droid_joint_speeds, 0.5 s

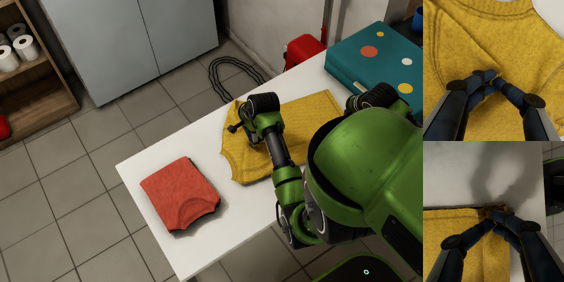R joints -8 -15 119 -12 -69 -160, 417 -192 23, -5 1 -100, -98 19 5, 0, tips 0 -7 146, 12 4 148, -12 4 147. L joints -18 13 89 -12 -67 -162, 582 80 24, -5 2 -100, 100 -2 -5, 0, tips 0 7 146, 12 -4 148, -12 -1 146. Torso joints 632. Base. Camera -92 488 1136, 55 -22 -81, -51 -85 -12

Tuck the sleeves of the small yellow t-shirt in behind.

[0.02, 0.03, -0.01, 0.01, -0.01, -0.02, 0.77, 0.000, -0.096, 0.038, 0.000, 0.089, 0.027, 0.000, 0.083, 0.026, 0.00, 0.03, -0.03, 0.00, 0.00, 0.00, 0.77, 0.000, 0.098, 0.040, 0.000, -0.090, 0.028, 0.000, -0.089, 0.027, 0.000, 0.000, 0.000, 0.000]
